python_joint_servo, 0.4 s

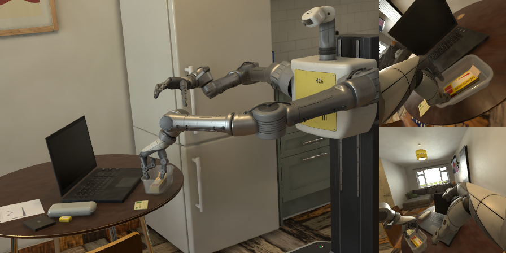R joints -42 80 33 134 24 -14 107, 502 -430 286, 59 61 -53, 81 -40 44, 104, tips 9 -10 133, 25 112 135, 7 113 135, -11 113 131. L joints 83 8 -63 46 -113 55 -170, 722 -198 62, 3 4 -100, -73 69 0, 23, tips 14 -23 134, 16 -77 136, 7 -48 70, -11 -45 62. Torso joints 573. Camera 1457 1414 670, -47 -85 -24, -86 50 -8
right.servo_j([-0.735, 1.391, 0.582, 2.344, 0.416, -0.244, 1.873])
right.gripper.move(0.104)
right.move_thumb(0.009, -0.010, 0.133)
right.move_index(0.025, 0.112, 0.135)
right.move_middle(0.007, 0.113, 0.135)
right.move_ring(-0.011, 0.113, 0.131)
left.servo_j([1.440, 0.148, -1.098, 0.807, -1.978, 0.956, -2.973])
left.gripper.move(0.023)
left.move_thumb(0.014, -0.023, 0.134)
left.move_index(0.016, -0.077, 0.136)
left.move_middle(0.007, -0.048, 0.070)
left.move_ring(-0.011, -0.045, 0.062)
torso.move(0.573)

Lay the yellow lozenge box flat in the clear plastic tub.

left.servo_j([1.464, 0.162, -1.092, 0.826, -1.965, 0.982, -2.964])
left.gripper.move(0.026)
left.move_thumb(0.014, -0.021, 0.134)
left.move_index(0.016, -0.081, 0.136)
left.move_middle(0.007, -0.047, 0.076)
left.move_ring(-0.011, -0.044, 0.067)
